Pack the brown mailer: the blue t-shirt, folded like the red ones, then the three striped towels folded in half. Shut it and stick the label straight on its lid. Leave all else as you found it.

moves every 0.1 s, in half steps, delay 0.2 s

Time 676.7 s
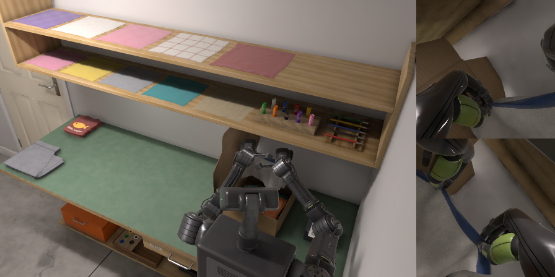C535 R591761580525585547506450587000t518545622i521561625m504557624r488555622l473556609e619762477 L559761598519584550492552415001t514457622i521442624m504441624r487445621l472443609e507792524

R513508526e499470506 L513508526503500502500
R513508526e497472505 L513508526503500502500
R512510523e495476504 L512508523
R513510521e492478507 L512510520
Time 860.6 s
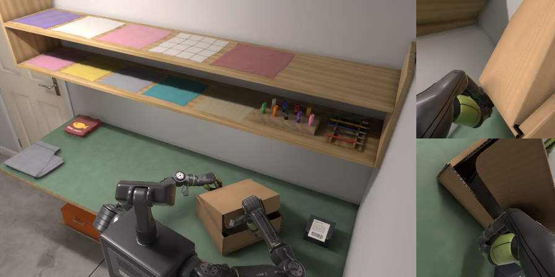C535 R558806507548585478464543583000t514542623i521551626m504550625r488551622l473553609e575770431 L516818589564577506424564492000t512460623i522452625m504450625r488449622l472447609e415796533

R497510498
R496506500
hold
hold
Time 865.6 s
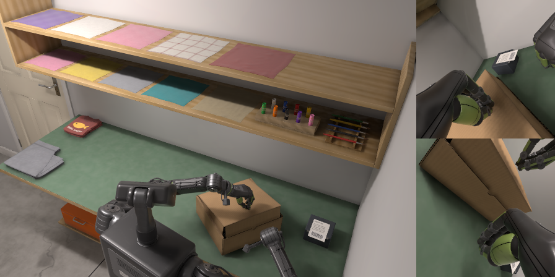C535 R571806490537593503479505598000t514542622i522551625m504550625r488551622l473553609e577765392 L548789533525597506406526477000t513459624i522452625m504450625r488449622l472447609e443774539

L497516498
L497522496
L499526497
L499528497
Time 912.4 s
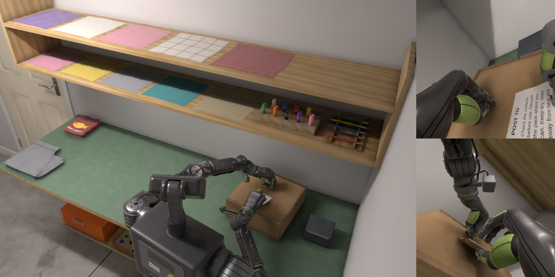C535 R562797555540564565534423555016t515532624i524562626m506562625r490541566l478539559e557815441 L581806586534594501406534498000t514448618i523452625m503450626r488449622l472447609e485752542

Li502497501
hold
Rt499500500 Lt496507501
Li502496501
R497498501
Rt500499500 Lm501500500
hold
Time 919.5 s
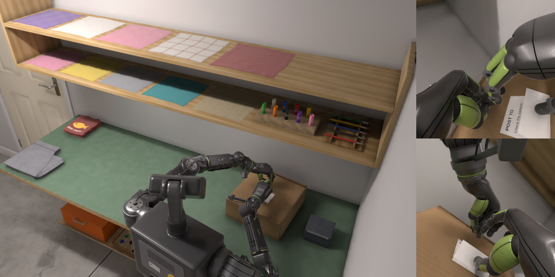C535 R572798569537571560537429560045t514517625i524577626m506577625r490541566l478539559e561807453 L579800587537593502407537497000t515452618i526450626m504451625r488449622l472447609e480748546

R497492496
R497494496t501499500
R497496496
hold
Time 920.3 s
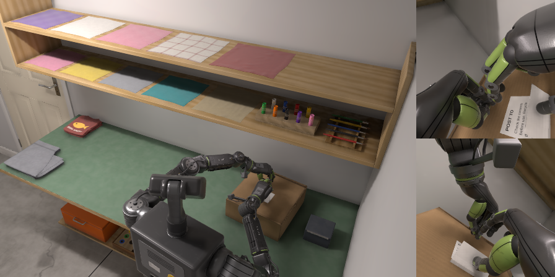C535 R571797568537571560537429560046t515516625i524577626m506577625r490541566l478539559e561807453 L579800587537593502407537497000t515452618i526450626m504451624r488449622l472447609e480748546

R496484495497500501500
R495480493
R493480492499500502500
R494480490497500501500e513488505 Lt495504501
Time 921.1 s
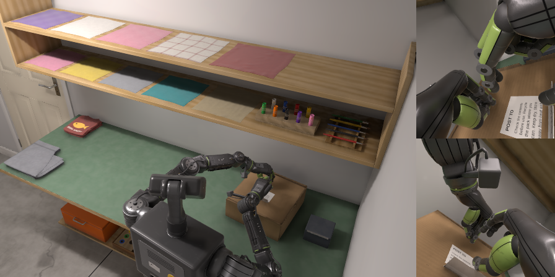C535 R569790566536573558538431562046t515516625i524577626m506577625r490541566l478539559e565804454 L579800587537593502407537497000t515452618i526450626m504452624r488449622l472447609e480748546

R494484490497500501500
R495488493 Li501498500
R496492495
R497496496
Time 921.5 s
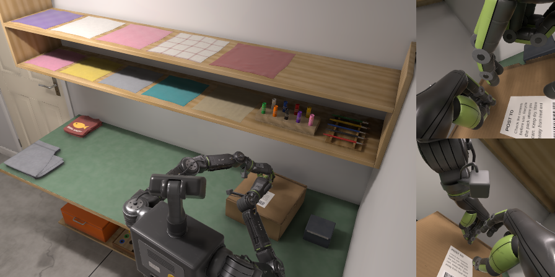C535 R568787564536574557539433563046t515516625i524577626m506577625r490541566l478539559e566803455 L579800587537593502407537497000t515452618i526450626m504452624r488449622l472447609e480748546

hold
hold
L490492497
L482486499t495502500i501496501
L469476503t495504501m500497501r500498500l500499500
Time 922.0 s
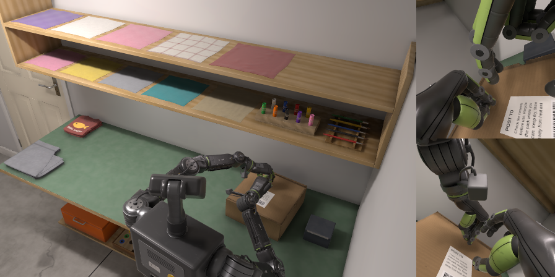C535 R568787564536574557539433563046t515516625i524577626m506577625r490541566l478539559e566803455 L579800587537593502407537497000t515452618i526450625m504452624r488449622l472447609e479747546

L455470503t495510502i502492502m500493501r500494500l500494500
L443464503t495514502i501494501m500492500r500492500l499492500
L437466502t495516503i502490502m500492501r500492500l500493500
L433472502501498498500t498511503i500490502m500492501r500494500l500494500
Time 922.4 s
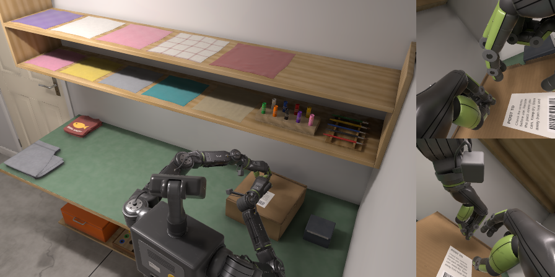C535 R568787564536574557539433563046t515516625i524577626m506577625r490541566l478539559e566803455 L572795588537593502407537496000t514455618i526447626m504449624r488446622l472444609e468739552

L433478502501494498500t501508503i500490502m500492501r500494500l501494500
L433482502499492497500t502504502i498494500
L431484501500490496500t503503502i498494500m500496500r500496500l500496500
L431486501502490497500t502502501i498496499m500497500r500497500l500497500
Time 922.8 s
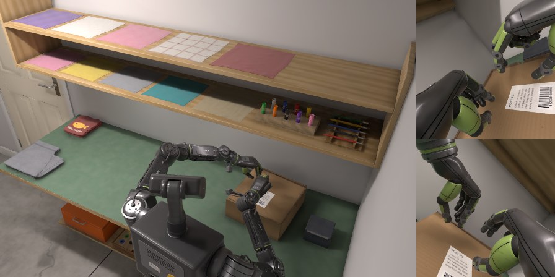C535 R568787564536574557539433563046t515516625i524577626m506577625r490541566l478539559e566803455 L558790589539592503408539494016t510470622i526440628m504438626r488437622l472436609e452732556

L432486499502490497500t502503501i499491500m500496500r500496500l500496500
L432488499500490496500t501503501i499493498m500496500r500496500l500496500
L429488500499490497500t501503501i499491500m500496500l500496500
L429490500501490498500t501504501i499495499m500496500r500496500l500496500
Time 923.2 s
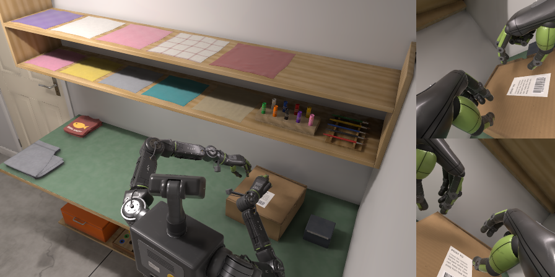C535 R568787564536574557539433563046t515516625i524577626m506577625r490541566l478539559e566803455 L543788589542591507410542487024t513473623i523435628m504434626r488433622l473431609e435728557

L430488498502488497500t501504500i499495499m500495500r500496500l500495500
L429490497502488497500t501504500r500496500
L429492497500490496500t501504501i499497499m500496500r500496500l500496500
L429492497500490496500t501503501i499497500m500497500r500496500l500497500
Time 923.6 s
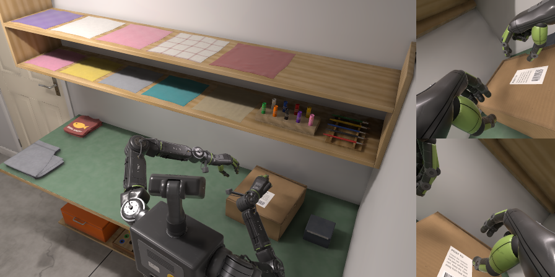C535 R568787564536574557539433563046t515516625i524577626m506577625r490541566l478539559e566803455 L527786589543589512413545479034t514478624i522428626m504429626r488428622l472426609e420725554

L429492497501490498500t501505501i500495500m500495500r500495500l500495500
L426492498501488498500
L429494495501490498500t500503500
L456496496501494498500
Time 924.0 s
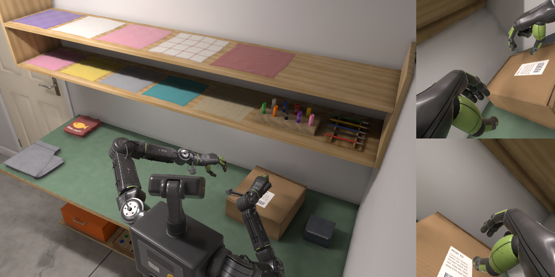C535 R568787564536574557539433563046t515516625i524577626m506577625r490541566l478539559e566803455 L512785589545588515416548473044t515483625i521424626m504424626r488423622l472421609e404725549

L486498497
hold
hold
hold
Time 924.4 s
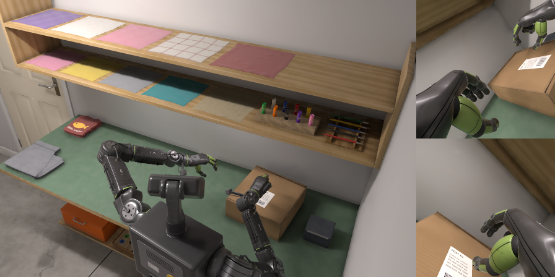C535 R568787564536574557539433563046t515516625i524577626m506577625r490541566l478539559e566803455 L504785588546587518418549469047t515484625i521422626m504422626r488422622l472420609e399726546

hold
hold
L495496497t500502500i500498500m500498500r500498500l500498500
L481496497501498498500
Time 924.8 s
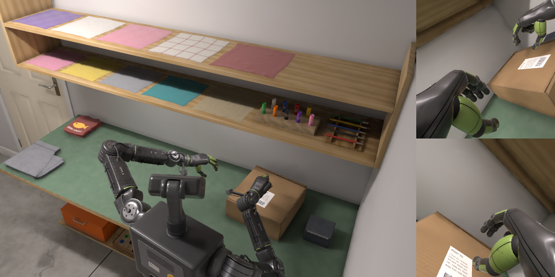C535 R568787564536574557539433563046t515516625i524577626m506577625r490541566l478539559e566803455 L504785588546587517418549470047t515484625i521422626m504422626r488422622l472420609e399726546

L468496496501496498500e467514486
L463496496501494498500m500499500r500499500l500499500e467516482
L470496497r500499500e471516486
L479496497500496500500e476518489
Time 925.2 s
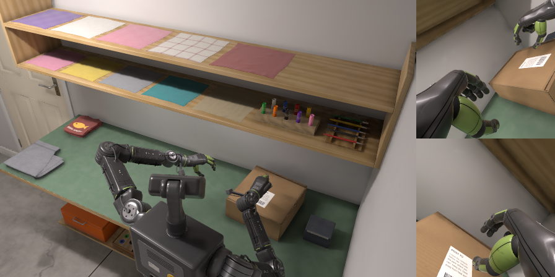C535 R568787564536574557539433563046t515516625i524577626m506577625r490541566l478539559e566803455 L499785588546587518419550468051t515486625i521420626m504420626r488420622l472418609e393727543

Le484518496
hold
hold
hold
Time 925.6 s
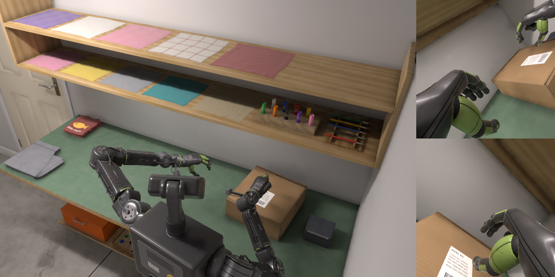C535 R568787564536574557539433563046t515516625i524577626m506577625r490541566l478539559e566803455 L495784588546586519420550467051t515486625i521420626m504420626r488419622l472417609e390730542

hold
hold
L501496494
L504496493500500500500
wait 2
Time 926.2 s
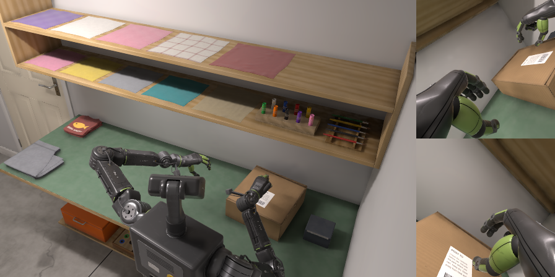C535 R568787564536574557539433563046t515516625i524577626m506577625r490541566l478539559e566803455 L495784588546587519420550466051t515486625i521420626m504420626r488419622l472417609e390729542

hold
Rt505502500i500504500m500501500
Rt530518498i501522498m500513502r500499504l500500501
Rt550539485i502541490m500539500r498509534l500500517
Rt548559468i502555476m499560488r493551554l493522541
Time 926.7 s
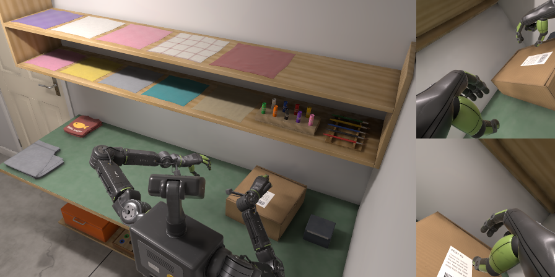C535 R568787564536574557539433563047t518517625i524579626m506578625r490541566l478539559e566803455 L496784588546587519420550466051t515486625i521420626m504420626r488419622l472417609e391729542

Rt520567456i502544475m498559477r493595532l483565537
Rt489556461i501525482m498538477r494595498l479578512
Rt487530478i500509491r498559477l487558490
Rt487512492i500504496m499506494r500517488
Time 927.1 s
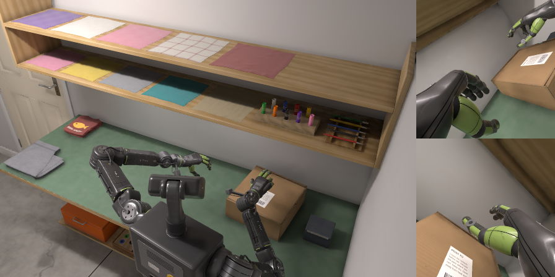C535 R568787564536574557539433563042t573583588i527638603m505643612r483607620l468578605e566803455 L496784588546587519420550466051t515486625i521420626m504420626r488419622l472417609e391729542

Rt495503499r500505495l501508492
R499500497499500502500r500502498l500506494
R499506497496500503500
R499514497491502504500t499500500
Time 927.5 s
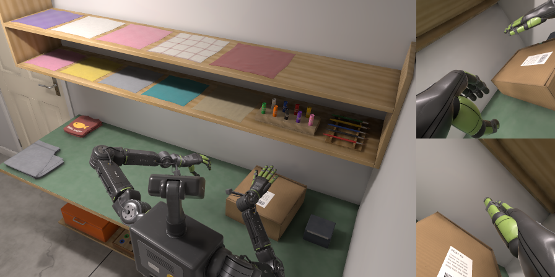C535 R568787564536574557539433563030t556603575i527644597m504654602r482643600l460619589e566803455 L496784588546587519420550466051t515486625i521420626m504420626r488419622l472417609e391729542

R497524498484502507500t501500499
R494534499481502510500t500500499
R495542497477504512500
R494544494476504514500
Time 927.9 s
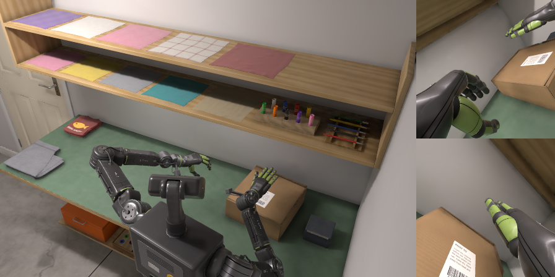C535 R567792564533580550542440568030t556604574i527644597m504654602r482645598l460623585e565802457 L496784588546587519420550466051t515486625i521420626m504420626r488419622l472417609e391729542

R494544494476504514500
R494544494475502511500e493490517
R494544494475502511500e495490518
R495542493477502512500e491494516
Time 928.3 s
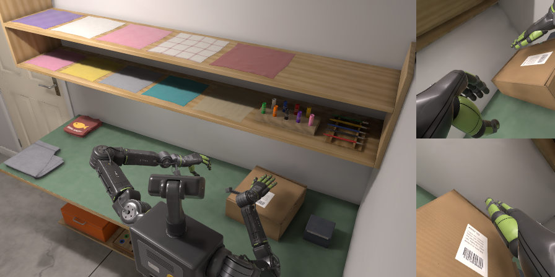C535 R565803563525591533549458576030t555604574i527644597m504653602r482645598l460623585e562801460 L496784588546587519420550466051t515486625i521420626m504420626r488419622l472417609e391729542

R496538491482502513500e491496511
R498528492486502508500
R499518493492502507500
R498508495495500504500
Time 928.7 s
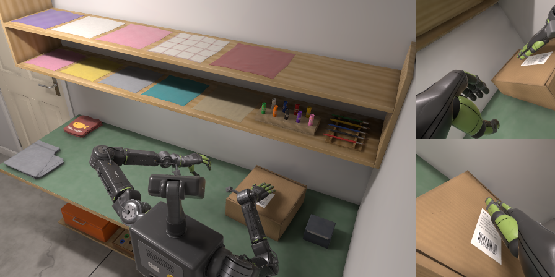C535 R564812561517597518553475581030t555604574i527644597m504653602r482645598l460623585e561800462 L496784588546587519420550466051t515486625i521420626m504420626r488419622l472417609e391729542

R499504497
R499502497
R499502497
R499504497
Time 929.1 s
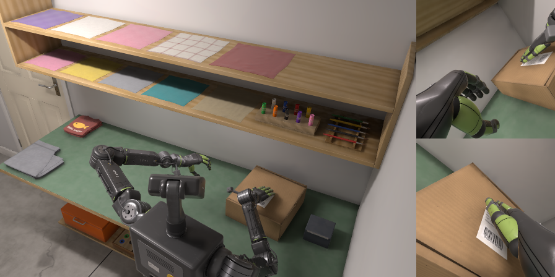C535 R564815561515598515554479582030t555604574i527644597m504653602r482645598l460623585e561801463 L496784588546587519420550466051t515486625i521420626m504420626r488419622l472417609e391729542

R502508497
R502508497
R502506497
R499504497
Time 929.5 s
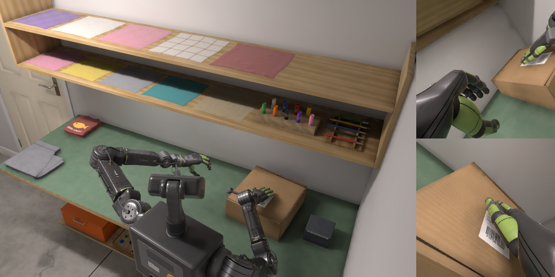C535 R564816561515598515554479582030t555604574i527644597m504653602r482645598l460623585e560801462 L496784588546587519420550466051t515486625i521420626m504420626r488419622l472417609e391729542

hold
hold
R501498498
hold
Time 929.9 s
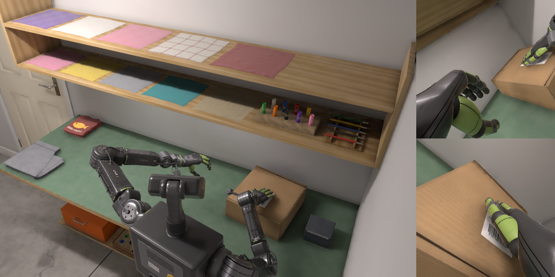C535 R564817561515598515554479582030t555604574i527644597m504654602r482645598l460623585e560802462 L496784588546587519420550466051t515486625i521420626m504420626r488419622l472417609e391729542

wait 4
R502498497
R503498495
hold
hold
hold
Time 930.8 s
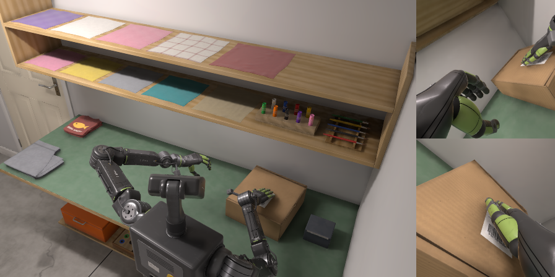C535 R564817561515598515554479582030t555604574i527644597m504654602r482645598l460623585e560802461 L496784588546587519420550466051t515486625i521420626m504420626r488419622l472417609e391729542

R499498497
hold
R499500497502500501500
R497502496503500504500
R498504495m501501498
R500504496503500504500
Ri500501499m501500500
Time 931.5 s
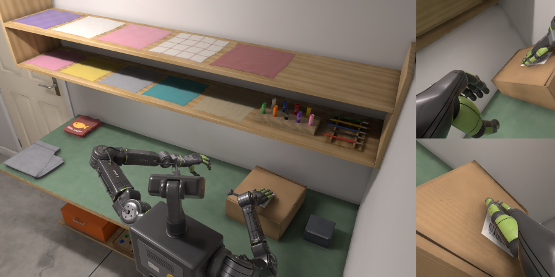C535 R564818560514598516554479582031t555604574i527644597m504655601r482645598l460623585e560802461 L496784588546587519420550466051t515486625i521420626m504420626r488419622l472417609e391729542

Rm501498502
R499500497m500497503
Rm500497504
hold
hold
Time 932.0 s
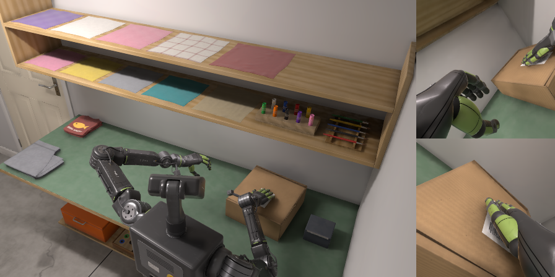C535 R563818560513598517554479581031t555604574i527645595m504655600r482645598l460623585e560803460 L496784588546587519420550466051t515486625i521420626m504420626r488419622l472417609e391729542

R500502496
hold
R500504496499500502500m501497503
R500506496
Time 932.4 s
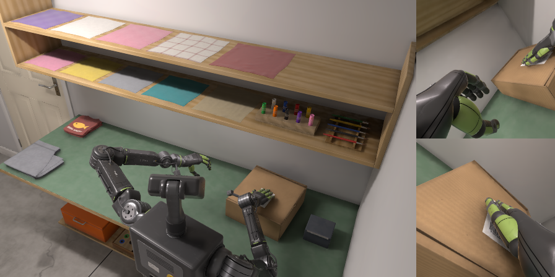C535 R563819560513598517554478581031t555604574i527645595m504655600r482645598l460623585e560803460 L496784588546587519420550466051t515486625i521420626m504420626r488419622l472417609e391729542

R498506495i500498502m501496504
R497504494i500498502m501494506
R496504491i500499501m501494507
R495504488i500498502
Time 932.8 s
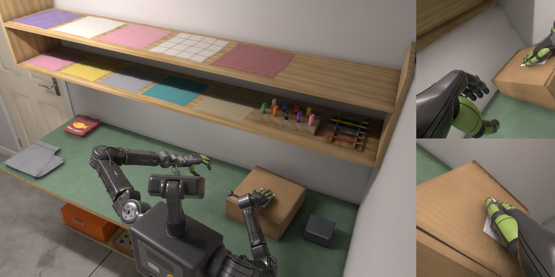C535 R563819560513598518554478581032t555604574i527645595m504656599r482645597l460623585e560803459 L496784588546587519420550466051t515486625i521420626m504420626r488419622l472417609e391729542

R495504488i500497503
R495504488m500493508
R493504487i500497503m500492508
R492504486i500497503m500492509
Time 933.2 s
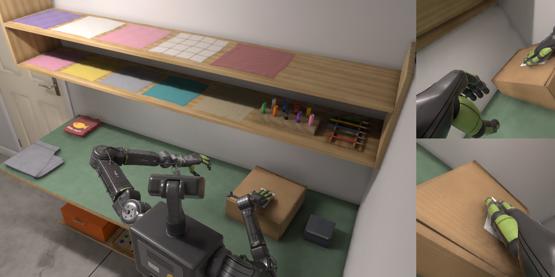C535 R562819559513597518554478581031t555604574i527644595m505655599r482645597l460623585e560804458 L496784588546587519420550466051t515486625i521420626m504420626r488419622l472417609e391729542

R491504483i500497504
R491506483i500496504
R493506484m500492509
R493506484i500497503
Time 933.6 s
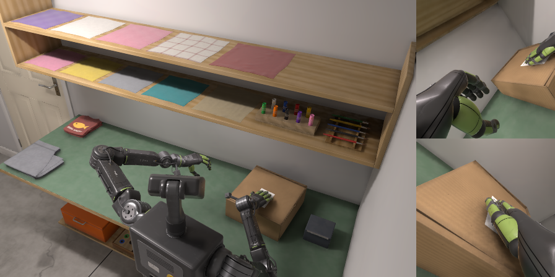C535 R561819556513597518554477581030t555604574i527644596m504655600r482645598l460623585e560805457 L496784588546587519420550466051t515486625i521420626m504420626r488419622l472417609e391729542

R493506487i500496504m500492509
R497506489
R498506492
Ri500496504m500491508
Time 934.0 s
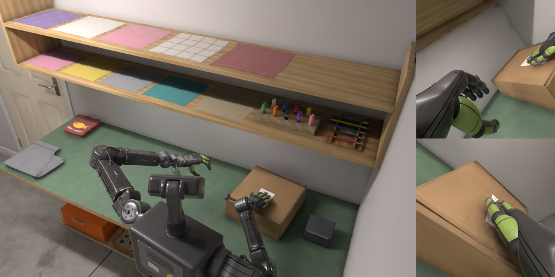C535 R560819555513597519554477581029t555604574i527642597m504654601r482645598l460623585e559806456 L496784588546587519420550466051t515486625i521420626m504420626r488419622l472417609e391729542

hold
Ri500496505m500492508
Rm500492508
R498508492
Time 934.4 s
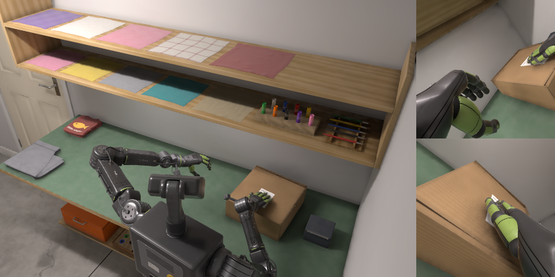C535 R560818555513597519554477581029t555604574i527642598m504653602r482645598l460623585e559806456 L496784588546587519420550466051t515486625i521420626m504420626r488419622l472417609e391729542

R498508492i500499502
R495508488497500505500m501492508
R493508484
R490508481497500505500i500498502m501491509
R490508481497500505500i500499501
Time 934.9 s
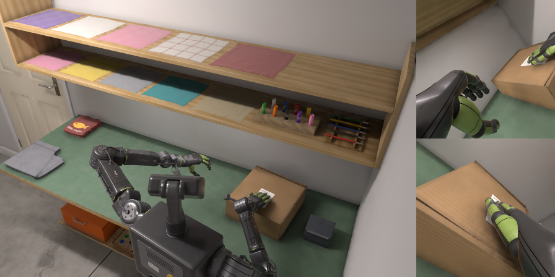C535 R559819554512597519554477581030t555604574i527643597m504653601r482645598l460623585e559807455 L496784588546587519420550466051t515486625i521420626m504420626r488419622l472417609e391729542

R488508480
R488508480m500491510
R487506482i500499501
R489506483
